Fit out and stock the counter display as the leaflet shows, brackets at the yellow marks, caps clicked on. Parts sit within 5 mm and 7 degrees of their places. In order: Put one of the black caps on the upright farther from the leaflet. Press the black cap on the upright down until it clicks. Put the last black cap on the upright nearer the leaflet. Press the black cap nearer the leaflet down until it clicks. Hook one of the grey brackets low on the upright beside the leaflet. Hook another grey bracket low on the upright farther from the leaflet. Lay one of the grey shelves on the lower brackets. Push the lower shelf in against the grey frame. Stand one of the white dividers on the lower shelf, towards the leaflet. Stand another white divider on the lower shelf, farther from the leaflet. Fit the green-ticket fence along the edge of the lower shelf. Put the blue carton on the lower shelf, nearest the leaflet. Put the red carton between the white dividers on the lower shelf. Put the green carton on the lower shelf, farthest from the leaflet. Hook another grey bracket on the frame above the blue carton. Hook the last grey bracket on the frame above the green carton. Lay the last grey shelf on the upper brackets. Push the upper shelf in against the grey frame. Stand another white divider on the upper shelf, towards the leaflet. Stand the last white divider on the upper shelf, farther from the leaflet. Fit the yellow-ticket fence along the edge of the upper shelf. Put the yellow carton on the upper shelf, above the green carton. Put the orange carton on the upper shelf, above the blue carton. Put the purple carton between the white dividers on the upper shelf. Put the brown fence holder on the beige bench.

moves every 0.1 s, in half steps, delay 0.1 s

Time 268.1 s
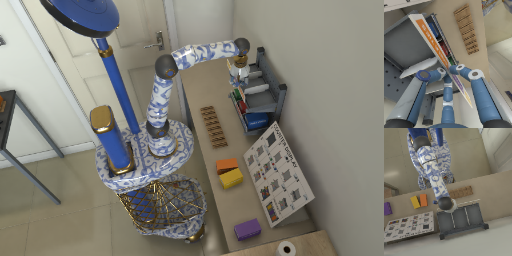C552 R543754510503599514427492568000t500495646i508507646m494504646e465688474

hold
hold
R502504498502500492500
R504508496504500486500
R504512494506500480500
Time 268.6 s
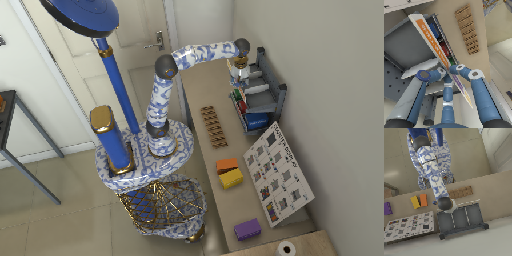C552 R543755510505599514427494568000t500495646i508507646m494504646e464687474

R504514494506500478500
R506516496506500478500
R506514496508500478500
R504512496506500482500
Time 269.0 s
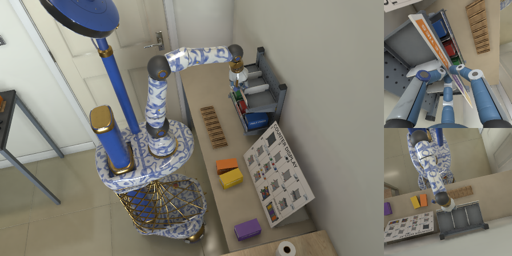C552 R545758509519597518427502568000t500495646i508507646m494504646e457686471

R502508496504500486500
R502504498
hold
hold
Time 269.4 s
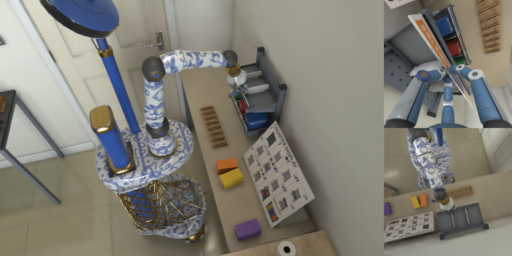C552 R546760509529593521427507568000t500495646i508507646m494504646e453685469

hold
R502506502
R504510502502500502500
R504512502
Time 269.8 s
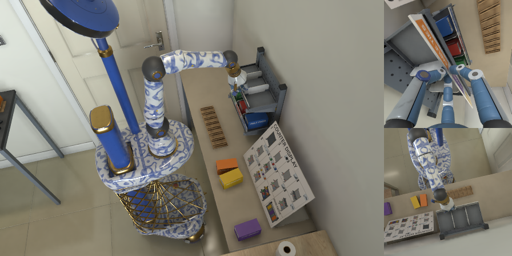C552 R546760509529593521427507568000t500495646i508507646m494504646e453685469

R502510500500500502500
R500508500
R500508500
hold
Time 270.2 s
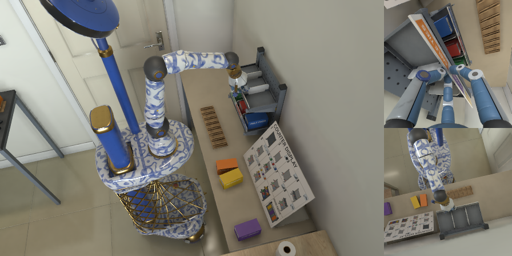C552 R547762509527594521427506568000t500495646i508507646m494504646e455685470

hold
hold
R500500500t500511494i487492492m513492491
Rt500501500i499500500m501500500
Rt500499500i501500500m499500500
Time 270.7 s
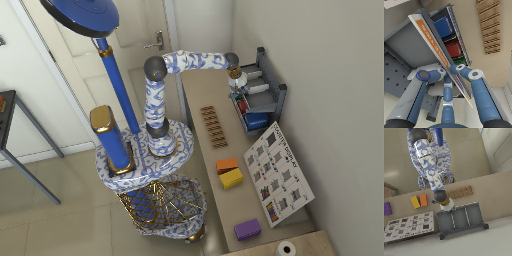C552 R547763509528594521427506568000t500495646i509507646m494504646e455685470

Rt500498500i501500500m499501500
Rt500498499i501500499m499501499
Rt500498499i501501499m498501499
Rt500493500i505502500m495503500
Ri506502500m495503500
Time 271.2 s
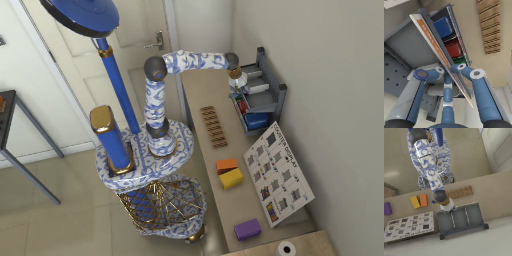C552 R547763509527594521427506568005t500492646i511508646m491505646e455685470

Rt500495500i504501500
Ri500499500
R502500500t500499500i498498500
R506502500
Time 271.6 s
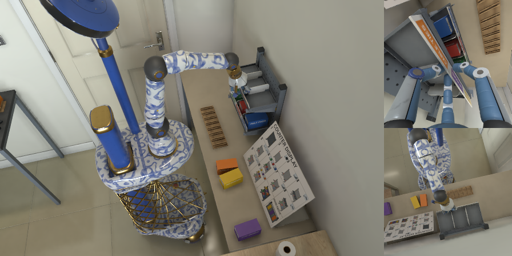C552 R547763509527594521427506568016t500485646i516510646m487508646e455685470

R510504502
R510504502
R508502502
hold
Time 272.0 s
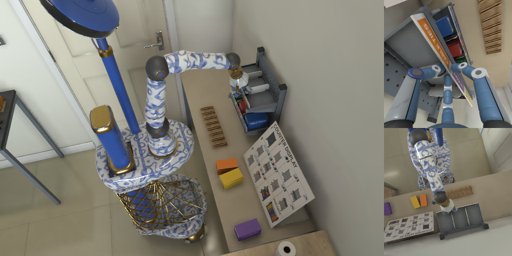C552 R548764509527594521427506568015t500485646i514508646m486508646e457685470

hold
hold
hold
hold
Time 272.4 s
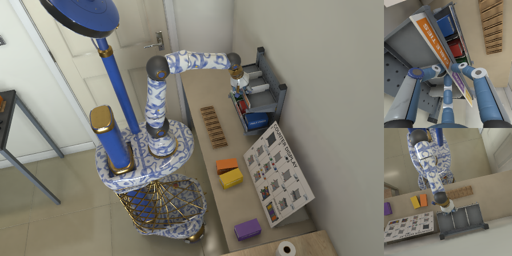C552 R549764509527594521427506568015t500485646i514508646m486508646e457686470

hold
hold
hold
hold
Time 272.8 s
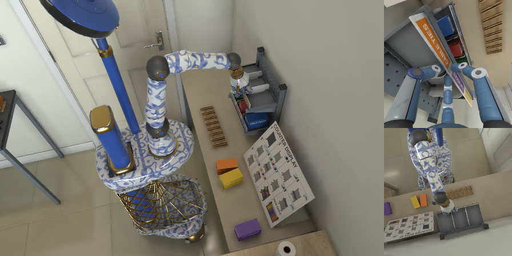C552 R549764509527594521427506568015t500485646i514508646m486508646e457686470

hold
hold
hold
Rt500498500i501501500m499501500
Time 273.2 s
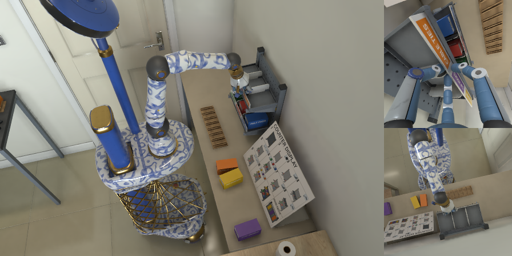C552 R549764509527594521427506568015t500485646i514508646m486508646e457686470

Rt500497500i502501500m498501500
Rt500497500
hold
hold
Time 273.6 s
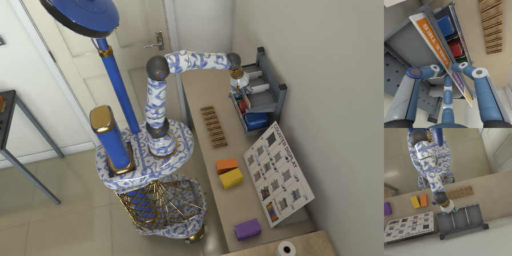C552 R549764509527594521427506568019t500482646i515509646m485509646e457686470

R500486500
R500466500t500499500i502501500m498501500
R484456496500508504500t500493500i506504500m493504500
R460462491502518508500t500488500i511506500m489507500
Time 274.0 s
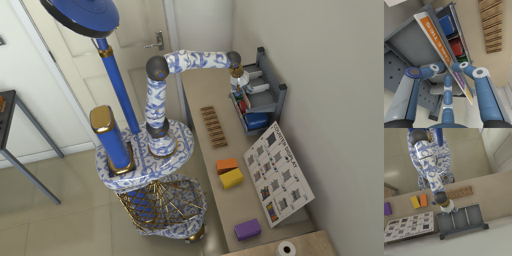C552 R549761509528594521427506568021t500481646i516509646m484509646e456685470

R440476487504528510500t500484500i514508500m486508500
R426490483506534512500t500483500i516509500m484509500
R428502479504536512500t500485500i514508500m486508500
R434510473504536512500
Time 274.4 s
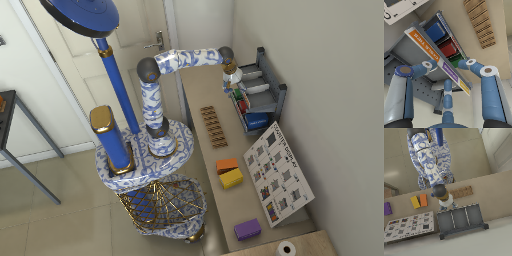C552 R538755507525595519440500580053t500465647i530517646m470517646e447684466

R447520467504536514500
R461528459504538514500
R477538450504538512500
R489546444502536512500
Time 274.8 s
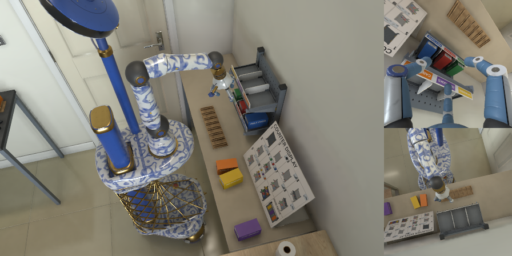C552 R526759500522596516464493593073t500455647i538522646m461522646e437684463

R495552438502538512500
R501554438502538510500
R501554436502538510500
R501554438500536510500
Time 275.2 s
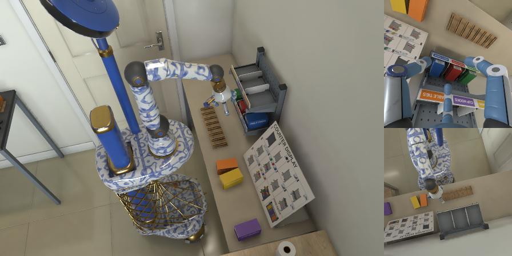C552 R524770488519597513491488599073t500455647i539522646m461522646e437684462

R501556438500538510500
R499554438500538510500
R499554436500538508500
R501554436500538508500
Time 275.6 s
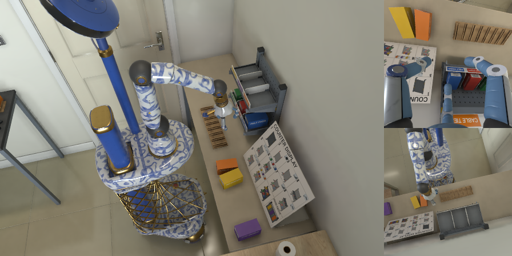C552 R524781475514599510519488597073t500455647i539522646m461522646e442684463

R501554436500538508500
R501556436498538508500
R501556436498538508500
R501554436498538506500
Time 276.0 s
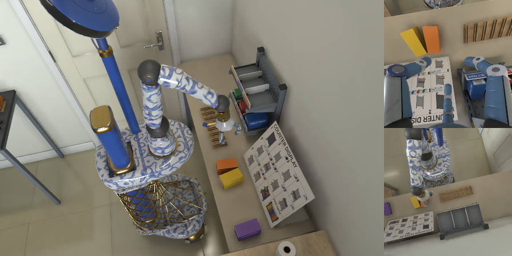C552 R524793461511599507546489588073t500455647i539522646m461522646e451685464

R499554436498538506500
R499554438498538506500
R501554438498538506500
R501554438496540506500
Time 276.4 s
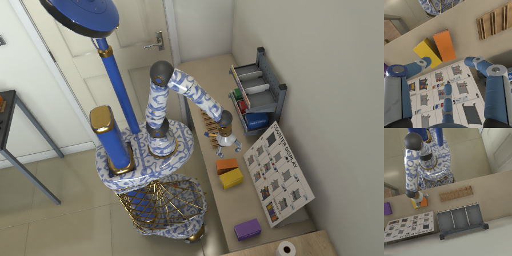C552 R524804448507600504569493572073t500455647i539522646m461522646e463687463

R499554436496540506500
R499554438496538506500
R501558444498534506500
R501564454498528504500
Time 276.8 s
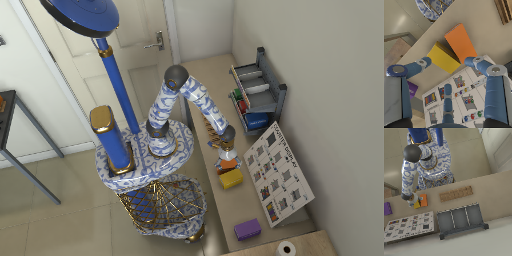C552 R523816435502600501587497550073t500455647i539522646m461522646e476691461

R499558470498516502500
R498546488
R500526498500502500500
R500510502
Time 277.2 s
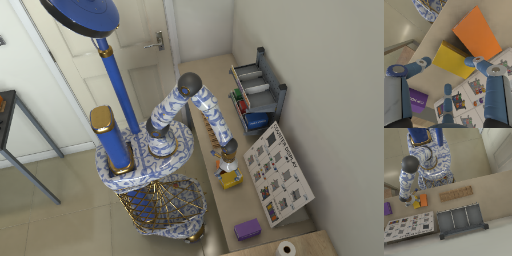C552 R523828428500600500592500538073t500455647i539522646m461522646e488698457

hold
hold
R498514504t500499500i501501500m499501500
R494530508500498500500t500498500i502501500m498501500
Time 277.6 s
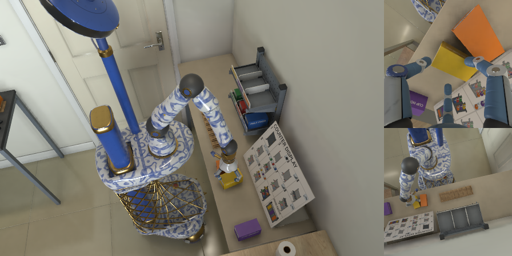C552 R523829428500600500593500538073t500455647i539522646m461522646e489698456

R494532506
R496524504t500497500i502501500m498501500
R498512502t500496500i503502500m497502500
R498504504t500498500
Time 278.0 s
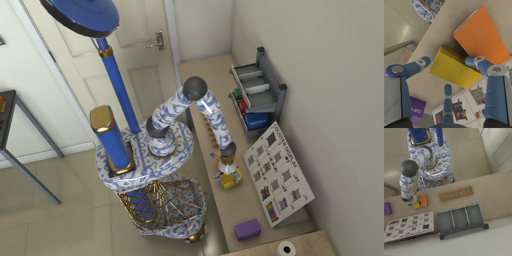C552 R523835430500600500592500539077t500453647i540523646m460523646e492701454

R498500506t500495500i506504501m495503501
R498500508t500498500i505503501m498501501e500500512
R498500506t500494500i510505500m495503500
R498500506i509505500
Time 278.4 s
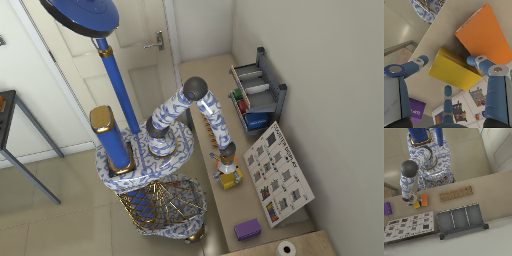C552 R522835431500600500592500538086t500449647i543525647m455526647e492701455

Ri509504500
Ri502501500
R500500500i498499500
hold
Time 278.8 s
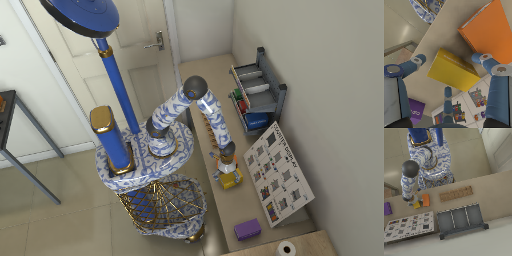C552 R522835431500600500592500538097t500445647i552529647m452528646e492701456

Rt500502500m502499500
R500502498t500501500
R502504496t500504500i495497500m506496500
R502504494t500501500i498499500m502499500
R502506494t500503500i496498500m504497500
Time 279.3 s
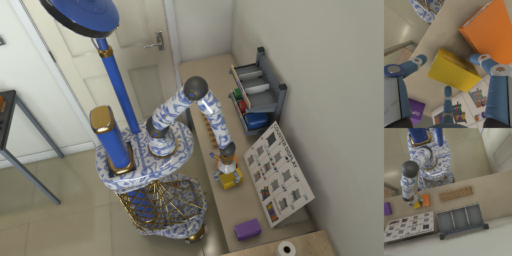C552 R522836431500600500592500539090t500447647i547527647m456526646e493702456

R502508494t500503500i496498500
R504510494t500504500m504497500
R504510496t500505500i496498500m504498500
R502510496t500505500i496497500
